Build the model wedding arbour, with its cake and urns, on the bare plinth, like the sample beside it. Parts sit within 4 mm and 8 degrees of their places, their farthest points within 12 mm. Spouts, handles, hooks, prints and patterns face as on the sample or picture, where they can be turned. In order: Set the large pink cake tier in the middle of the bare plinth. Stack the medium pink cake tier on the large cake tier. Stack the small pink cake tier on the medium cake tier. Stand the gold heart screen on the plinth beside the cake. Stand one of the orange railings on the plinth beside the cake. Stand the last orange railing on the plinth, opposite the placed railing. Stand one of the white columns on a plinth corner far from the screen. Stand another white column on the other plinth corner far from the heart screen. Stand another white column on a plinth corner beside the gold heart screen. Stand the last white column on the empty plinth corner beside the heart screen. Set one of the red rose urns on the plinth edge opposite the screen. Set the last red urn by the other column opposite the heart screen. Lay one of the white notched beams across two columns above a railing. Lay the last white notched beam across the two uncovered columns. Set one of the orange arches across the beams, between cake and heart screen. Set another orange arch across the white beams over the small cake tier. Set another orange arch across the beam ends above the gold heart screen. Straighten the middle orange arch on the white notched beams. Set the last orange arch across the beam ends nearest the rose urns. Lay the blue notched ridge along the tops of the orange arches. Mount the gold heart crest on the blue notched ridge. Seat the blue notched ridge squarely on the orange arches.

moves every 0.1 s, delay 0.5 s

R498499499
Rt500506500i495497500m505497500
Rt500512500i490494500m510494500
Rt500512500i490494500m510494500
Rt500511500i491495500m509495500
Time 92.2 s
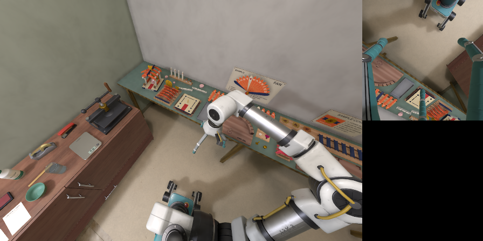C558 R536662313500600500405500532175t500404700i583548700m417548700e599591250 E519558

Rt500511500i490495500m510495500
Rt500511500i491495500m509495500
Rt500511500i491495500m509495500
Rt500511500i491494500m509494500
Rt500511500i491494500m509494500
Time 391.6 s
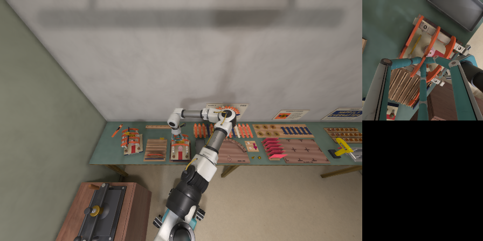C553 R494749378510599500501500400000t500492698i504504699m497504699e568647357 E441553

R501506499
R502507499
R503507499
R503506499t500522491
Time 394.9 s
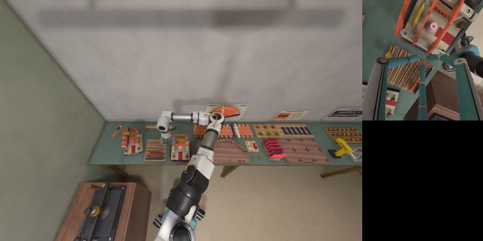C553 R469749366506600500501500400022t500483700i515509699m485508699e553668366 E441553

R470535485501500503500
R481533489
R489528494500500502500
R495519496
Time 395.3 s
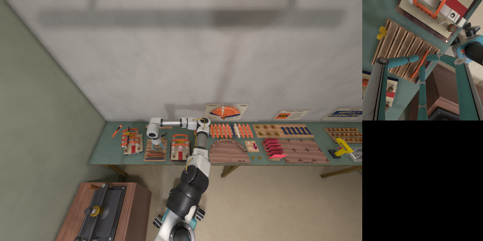C553 R452756358504600499501499400022t500483700i515509699m485508699e540681368 E441553

R498510498
hold
R501500499
hold
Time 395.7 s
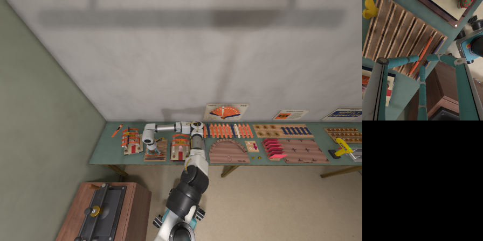C553 R442768354501600500501500400022t500483700i515509699m485508699e529691368 E441553

hold
hold
hold
R500503499
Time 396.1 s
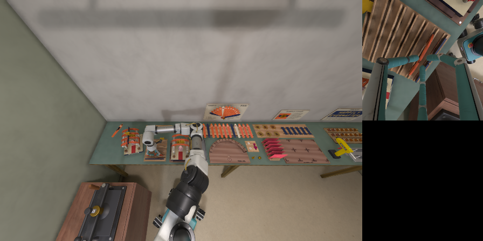C553 R441772353500600500501500400022t500483700i515509699m485508699e528694367 E441553

R500508499501501501500
R500512499
R500513498t500503500i498499500m502499500
R500512498t500505500i496498500m504498500
R500510498t500505500i496498500
R500506499t500505500i496498500m504498500
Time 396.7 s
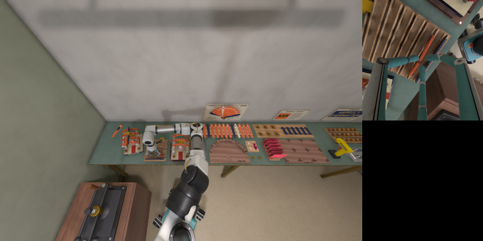C553 R441773353500600500501500400022t500483700i515509699m485508699e529694367 E441553

Rt500505500i496498500m504498500
Rt500505500i496498500
Rt500500499i500499500m504498500
Rm504497500
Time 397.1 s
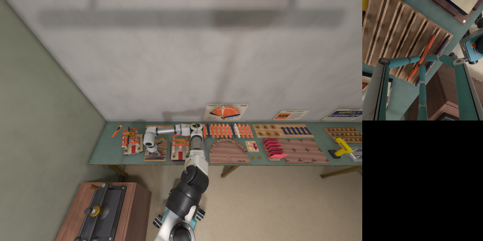C553 R441777353499600500500500400015t500487700i512507699m488507699e529695366 E441553

Rm504497500
Rm505497500
Rt500500501m505496500
Rt500506498i491495497m509494496
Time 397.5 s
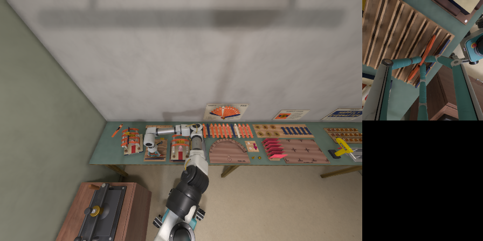C553 R441779353499600500500500400008t500491700i509506700m491506700e529696366 E441553

Rt500513495i483490493m516490491
Rt500519492i478487489m522486487
Ri480488490
Ri480488490
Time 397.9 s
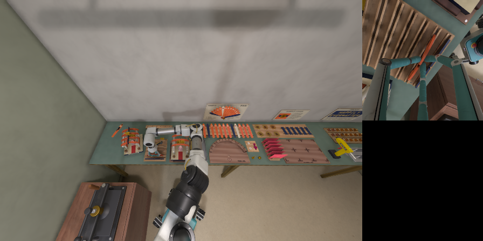C553 R441779353499600500500500400007t500489699i510505700m494504700e529696366 E441553

hold
hold
R500492499
R500483499
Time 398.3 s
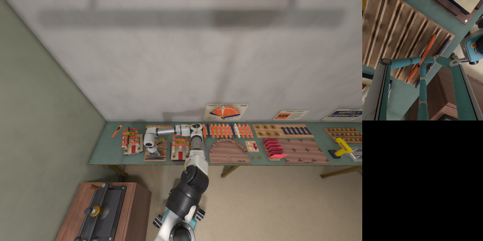C553 R441779353499600500500500400000t500491698i505503698m497503699e529696366 E441553

R500470499
R501461498
R502455498
R504453498
R507454498500500499500
R512457499
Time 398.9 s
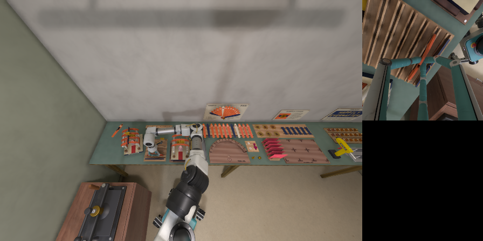C553 R441777353499600500500500400000t500491698i505503698m497503699e529695366 E441553

R519460498
R526463498
R537467499
R547471499
